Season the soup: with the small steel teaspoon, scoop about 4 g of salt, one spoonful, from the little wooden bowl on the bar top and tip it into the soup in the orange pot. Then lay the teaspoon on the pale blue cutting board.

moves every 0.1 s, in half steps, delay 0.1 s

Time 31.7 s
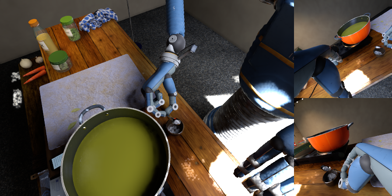C555 R508650334526560424408492462000t530562676i534585678m511572605r482568593e537583502 L570612281500600500587500549153t527517696i537333698m507332700r478331694e701511265

R512500489469502480500
R509500492475502485500
R501496499490502496500e504558504
R498492507506502506500
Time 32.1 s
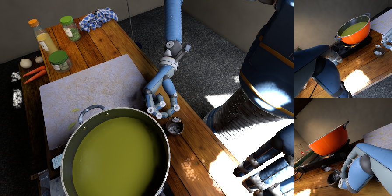C555 R509650332531546417407496464000t530562676i534585678m511572605r482568593e538598505 L570612281500600500587500549153t527517696i537333698m507332700r478331694e701510265

R493488513521502516500e493454487
R493486513529500522500e491418476 Le486504500
R491484514538500525500e489396466
R488482514540498528500e491384456
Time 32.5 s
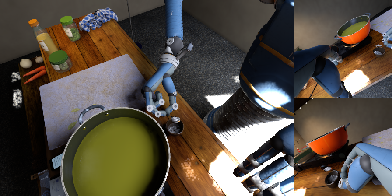C555 R507649335524560423407491464000t530562676i534585678m511572605r482568593e537589504 L570612281500600500587500550153t527517696i537333698m507332700r478331694e701510265

R491480514543498528500e494376445
R491480511545498529500e497378436
R494476508545500529500e502378429
R496474507545500529500
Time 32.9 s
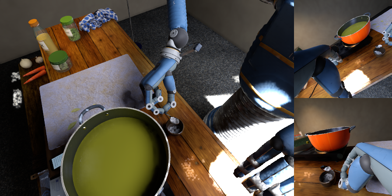C555 R504647337513579440409485460000t530562676i534585678m511572605r482568593e537571497 L570612281500600500587500550153t527517696i537333698m507332700r478331694e701510266

R498474504545500529500e510380413
R499474501545500529500e516380404
R501474499545500529500
R503474494545500529500
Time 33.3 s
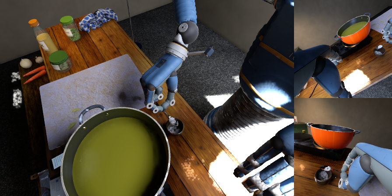C555 R503644339499592460412480456000t530562676i534585678m511572605r482568593e540552485 L570612281500600500587500550153t527517696i537333698m507332700r478331694e701510266

R507476493545500529500
R509480492545500529500
R510484490545500529500
R512490486545502529500
